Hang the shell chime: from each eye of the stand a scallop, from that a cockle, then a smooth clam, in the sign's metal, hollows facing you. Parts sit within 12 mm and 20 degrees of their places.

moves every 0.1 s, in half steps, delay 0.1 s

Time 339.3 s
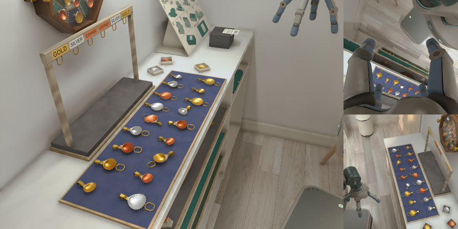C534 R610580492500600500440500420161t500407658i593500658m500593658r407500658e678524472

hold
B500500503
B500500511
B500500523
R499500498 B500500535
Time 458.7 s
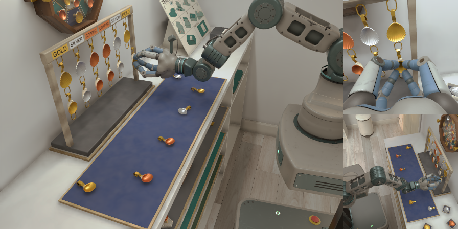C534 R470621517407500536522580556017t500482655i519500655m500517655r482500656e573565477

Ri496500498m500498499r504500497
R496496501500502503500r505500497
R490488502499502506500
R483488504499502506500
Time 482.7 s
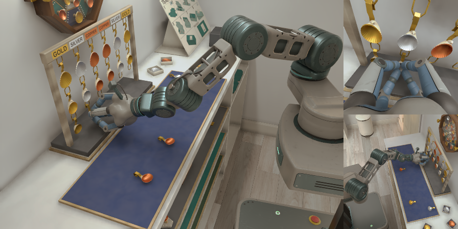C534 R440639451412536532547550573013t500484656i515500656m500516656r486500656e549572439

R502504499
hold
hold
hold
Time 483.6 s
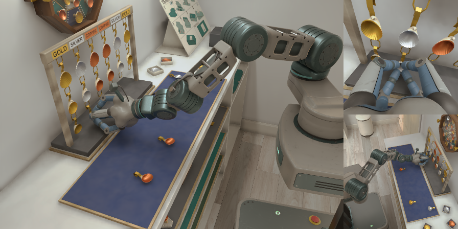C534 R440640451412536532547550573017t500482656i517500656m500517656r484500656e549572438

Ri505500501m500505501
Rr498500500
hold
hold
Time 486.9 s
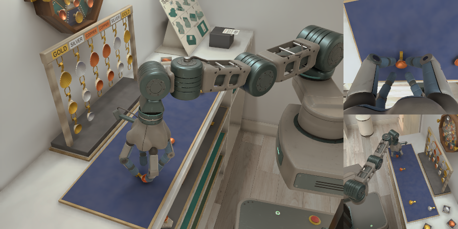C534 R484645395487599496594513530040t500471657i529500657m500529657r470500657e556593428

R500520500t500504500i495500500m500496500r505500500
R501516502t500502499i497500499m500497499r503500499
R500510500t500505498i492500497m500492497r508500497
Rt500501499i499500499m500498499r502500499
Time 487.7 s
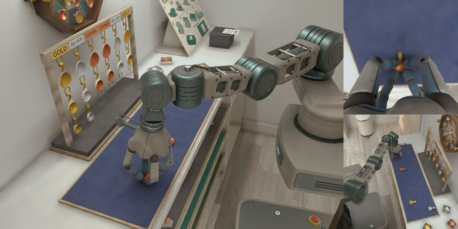C534 R484650395487599497595513528021t500479656i520500655m500519656r481500656e556595428

Rt500505500i497500501m500497501r503500501
Rt500502500i498500500m500499500r501500500
Rt500504499i495500498m500494498r505500498
Rt500507497i490500495m500489495r511500495
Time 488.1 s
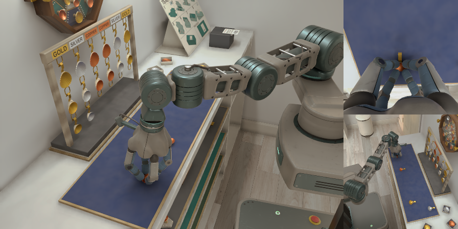C534 R484649395487599497595513528016t500483658i519500658m500517658r483500658e556595428

Rt500509496i487500494m500487494r513500494
Ri490500495
hold
hold
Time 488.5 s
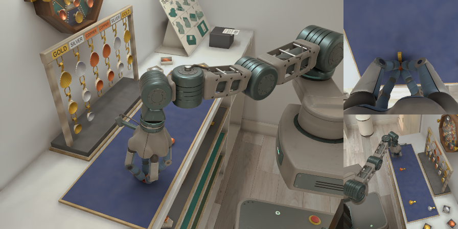C534 R485649395487599497595513528011t500484657i515500656m500514656r485500657e556595428

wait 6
R500498500
R500494503
R499484506
R496476512498500501500
R490468531501500509500
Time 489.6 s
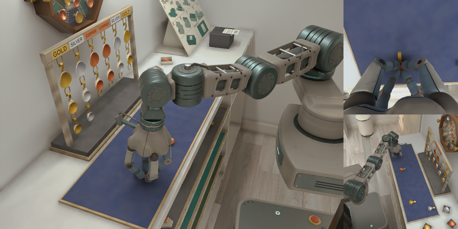C534 R484647395487599497595513528011t500484657i515500656m500514656r485500657e556594428

R484466550507498520500
R483470556512496524500e537480496
R482480554513496522500
R484492540510498515500
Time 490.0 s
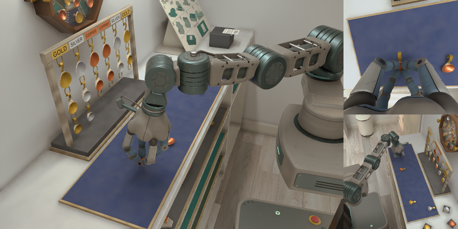C534 R481641404476597500592523530011t500484657i515500656m500514656r485500657e562588429

R495494521
hold
Re493514493
R500500500e494514495
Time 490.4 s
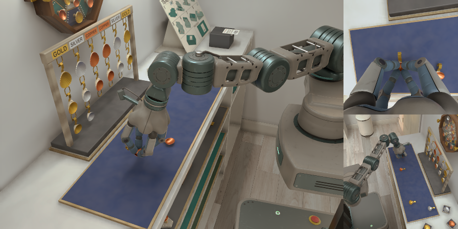C534 R479640410469595504590528532011t500484657i515500656m500514656r485500657e563590428

Re493510497
hold
hold
R496496505505500504500
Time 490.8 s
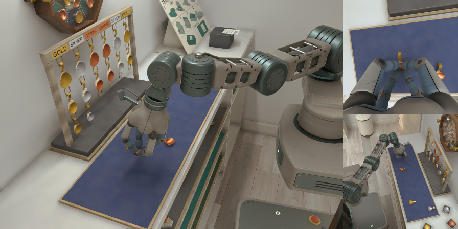C534 R479640410469595504590528532011t500484657i515500656m500514656r485500657e562592428

R494492512507500507500t500505498i494500497m500493497r507500496e500496493
R495494511506500505500
hold
hold
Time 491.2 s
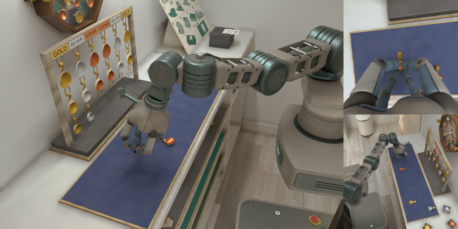C534 R478639412466594507590530533011t500484657i515500656m500514656r485500657e562591427

hold
R498500501
R492498510501502502500
R482494523502504506500e501490509
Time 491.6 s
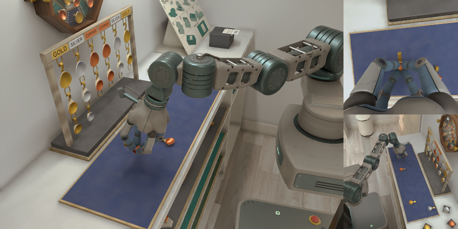C534 R477639412466594508590530533011t500484657i515500656m500514656r485500657e562591427

R472492534503504508500e503484515
R470490541504506509500
R471490542505506511500t500505497i493500496m500492496r509500495
R473492541505504511500
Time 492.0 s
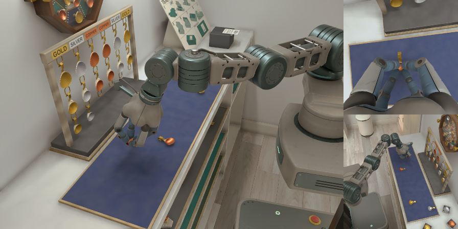C534 R471637420460591512589535530011t500484657i515500656m500514656r485500657e561589430

R476488539505504511500
R478488538508504511500r509500496
R480488538508502511500
R485488538506502513500t500505498i494500497m500493497r507500496
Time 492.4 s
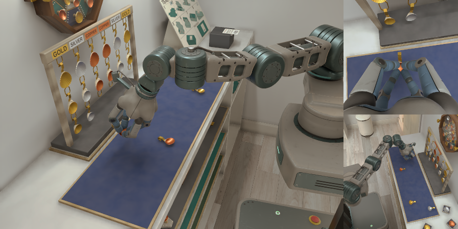C534 R466635428454587517587540530011t500484657i515500656m500514656r485500657e561589432

R488488538506502513500e536394524
R489488537508500514500e526294538
R499492537506498515500i493500497r508500496e520320540
R509496540507496517500t500506497i492500496m500492495r509500495e521366534
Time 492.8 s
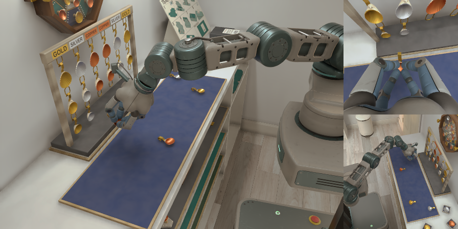C534 R462633435448582523584545532011t500484657i515500656m500514657r485500657e563575435

R517480542507494520500t500507497i491500496m500490495r510500495e525396529
R520488532508494514500r511500495e521434520
R518498526508496511500i490500495r511500494e516454513
R523500523506496513500e517460510
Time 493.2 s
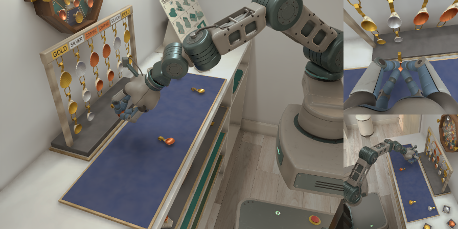C534 R465630444436573525575554538011t500484657i515500656m500514656r485500657e569551442

R528498519505496511500e519466509
R528500515506496508500t500506497i492500496m500492496r509500495e515470507
R524502513506496508500t500507497i491500496m500490495r510500495e512480504
R521500510505496507500i490500495r511500494e512482504
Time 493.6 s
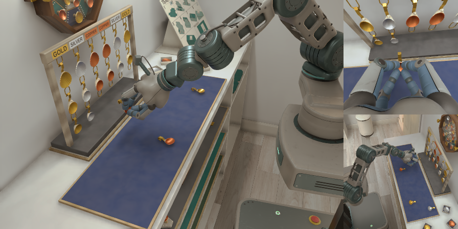C534 R470629447430566525570558542011t500484657i515500656m500514656r485500657e572545443

R519500506503498505500t500505498i494500497m500493497r507500496e508486501
R512500504r508500496
R504500502501500502500
R501500502i493500497
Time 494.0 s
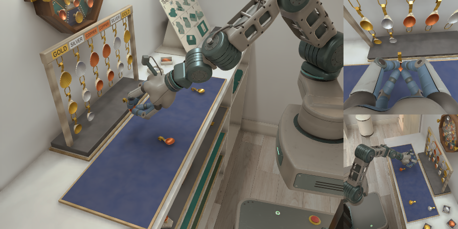C534 R473629448427564525568559544011t500484657i515500656m500514656r485500657e573543443

hold
hold
hold
R483506517505498507500
R464516535508498514500
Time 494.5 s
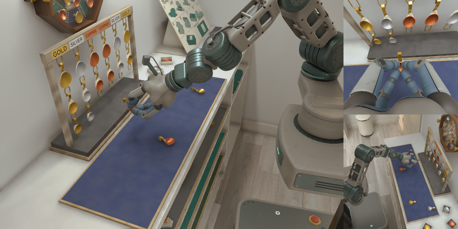C534 R473629449427563525567560544011t500484657i515500656m500514657r485500657e572544444

R446526555513500525500i493500496m500492496
R434528563515500536500t500506497i492500496m500491496r510500495
R435528560517500535500t500507496i490500495m500490495r511500494
R444524549515500529500
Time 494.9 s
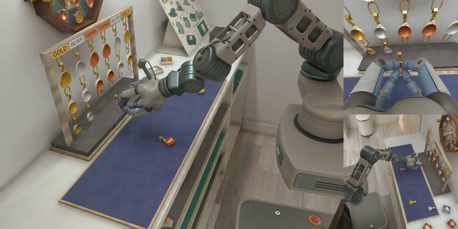C534 R462633458418548530557566549011t500484657i515500656m500514657r485500657e564552444

R460516530508498519500
R474510516504498509500
R487504509t500506498i492500496m500492496r509500496
R495504503t500505498i494500497m500493497r507500497
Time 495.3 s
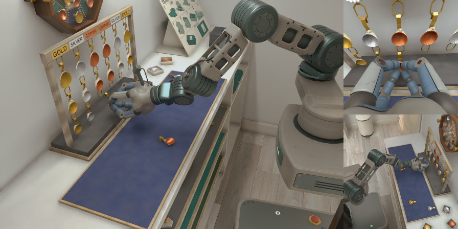C534 R452637466412534532547570554011t500484657i515500656m500514657r485500657e556563446

hold
Rr507500496
hold
hold
R491492504500502500500
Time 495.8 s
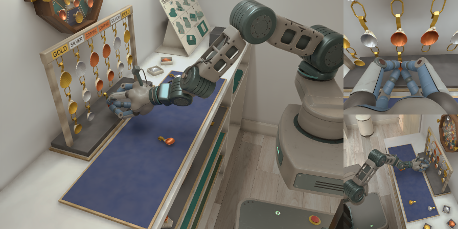C534 R452637466412534532546570554011t500484657i515500656m500514657r485500657e556564446

R483488507
R479492508
R481500508499500498500
R485506506
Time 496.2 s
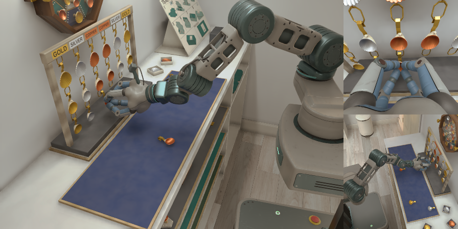C534 R449636467412534533547570554011t500484657i515500656m500514657r485500657e554564447

R488508504
R495510503
R501512502
R505514497
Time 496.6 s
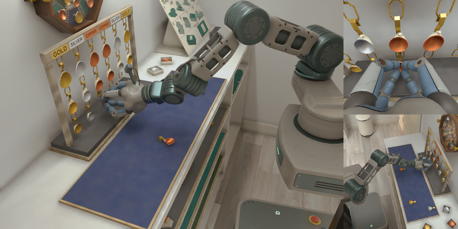C534 R446637469412535533547570554011t500484657i515500656m500514657r485500657e552565448

R505514497
hold
hold
hold
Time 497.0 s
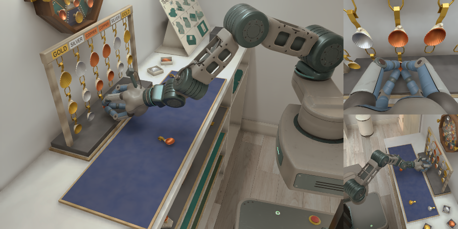C534 R447640468412535533547570554011t500484657i515500656m500514657r485500657e552567447

Rt500504498i495500497m500495497r506500497
Rt500499499i501500499m500501499r500500499
Rt500494500i506500500m500507500r494500500
Rt500492500i508500501m500509501r491500500
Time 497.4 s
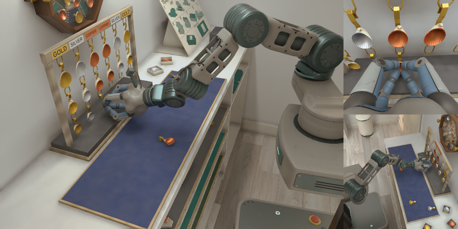C534 R447640468412535533547570554012t500484656i516500656m500514656r485500657e552566447

Rt500493501i508500502m500510502r491500501
Rt500497501m500505501r495500501
Ri502500501
R506498498t500494500i507500500m500507500r493500500
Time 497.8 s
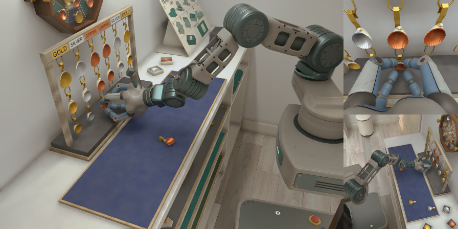C534 R447640468412535533547570554029t500476657i523500657m500524657r477500657e552566447

R515494494m500506500
R528486488498500497500
R544476476491500484500
R562468464487498470500
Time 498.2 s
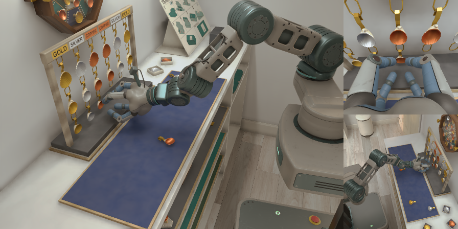C534 R453637465414539532550569552040t500471657i530500657m500529658r470500657e557560446

R581466451482498457500
R590472440479498449500
R592480436477496446500
R591490434473496443500e549450514
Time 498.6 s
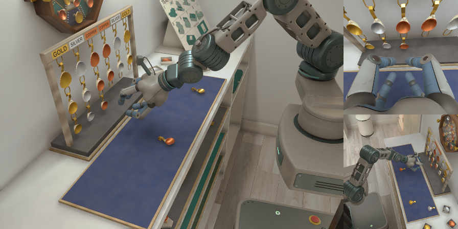C534 R472632454431569522570555544040t500470657i530500657m500530658r470500657e571542448

R588496434473496443500e534468513
R586506435474494442500
R583520437473494441500
R570532446475496447500
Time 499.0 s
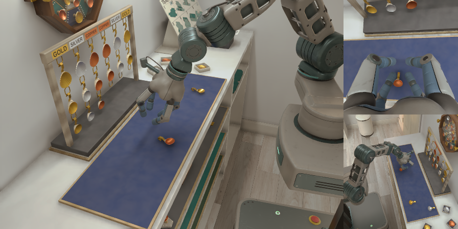C534 R489633441460591508585534540040t500470657i530500657m500530658r470500657e575537450

R550542463480496458500
R530544477487498470500
R514536488491498484500
R507522495
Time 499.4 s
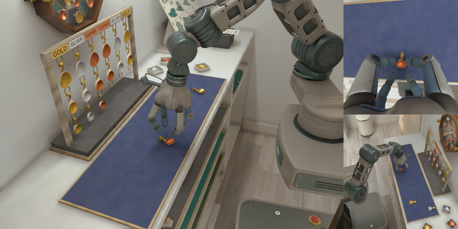C534 R499642434486599496591515538040t500470657i530500657m500530658r470500657e569539452

R502510499499500498500
R500504500
hold
hold
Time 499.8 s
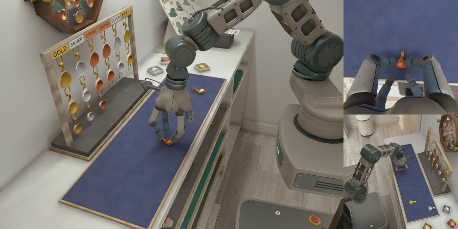C534 R500644434487599495591514538040t500470657i530500657m500530658r470500657e567541452

R500510500500502500500t500504500i496500500m500495500r504500500e503512498
R502520499i495500500e499518496
R502522499500504500500t500504500m500495500r505500500e497518495
R500522500t500504500i495500500m500496500r505500500e498516497
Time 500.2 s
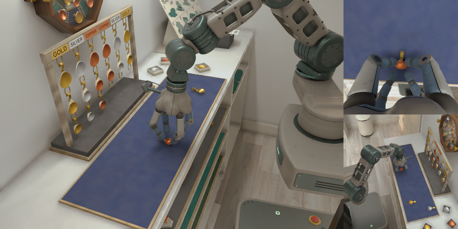C534 R500647434487599495592514537033t500474657i527500657m500526658r473500657e567543451

R500516500t500501500i498500500m500498500r501500500
R500510500t500504499i494500498m500493498r506500498
Rt500501500i498500499m500497499r502500499
Rt500504499i494500498m500494498r506500498
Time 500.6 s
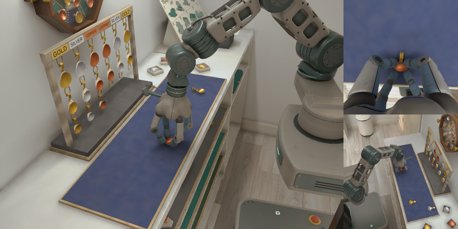C534 R500650434487599495592514536026t500477657i522500657m500521657r477500657e566545451

Rt500500501i499500500m500499500r501500500
Rt500503499i495500498m500495498r505500498
Rt500503501i499500502m500498502r501500502
hold
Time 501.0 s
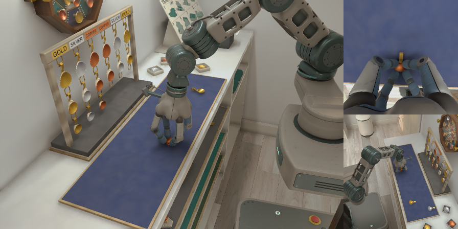C534 R500650434487599495592514536020t500479657i519500656m500518656r481500655e566545451

Rt500503501i499500502m500499502r501500502
Rt500498500i497500501r503500501
Rt500504498i496500498m500495498r504500498
Rt500507497i491500496m500490496r509500496
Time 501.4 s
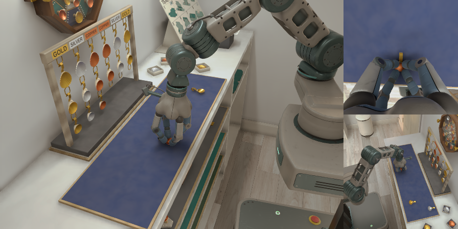C534 R500649434487599495592514536016t500481657i517500658m500516658r483500657e567545451

Rt500509497i490500495m500489495r509500495
Ri491500495m500489494r509500495
Rt500507497m500489494
hold
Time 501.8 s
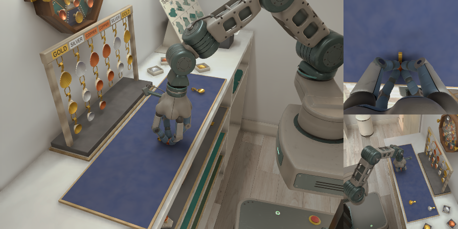C534 R500650434487599495592514536012t500484657i515500656m500514657r484500656e567545451

hold
R500498500
R500494500
R497484502
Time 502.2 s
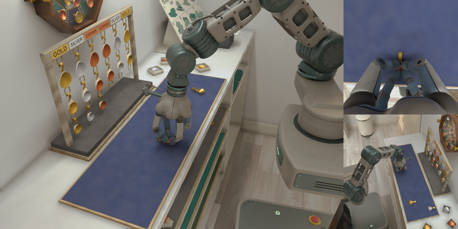C534 R500649434487599495592514536011t500484657i515500656m500514657r484500656e567545451

R494474509
R483464524506498513500
R472458544513498525500
R459460563520498540500
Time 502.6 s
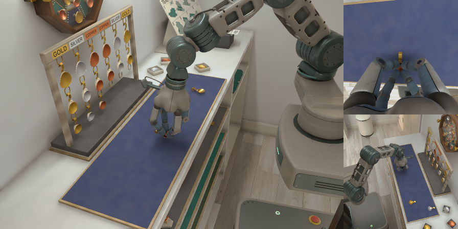C534 R497643437481598498591518538011t500484657i515500656m500514657r484500656e569543452

R447470578526498548500
R440478586528498551500
R437484588529498553500e516514499
R435492589531498551500
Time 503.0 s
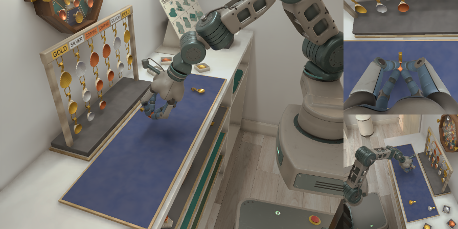C534 R482636457445582516578543545011t500484657i515500656m500514657r485500656e576541452

R434496590531498551500
R430502588531498551500
R430506585531498551500
R439510567525498543500
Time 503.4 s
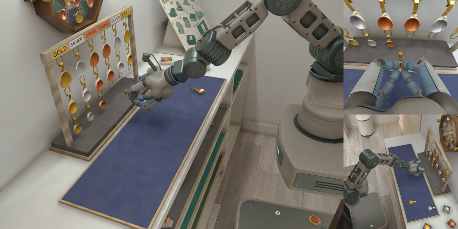C534 R469635473423556528561556556011t500484657i515500656m500514656r485500656e572548453

R453512548520500532500
R466510528512500521500
R478510518506500513500
R489506508
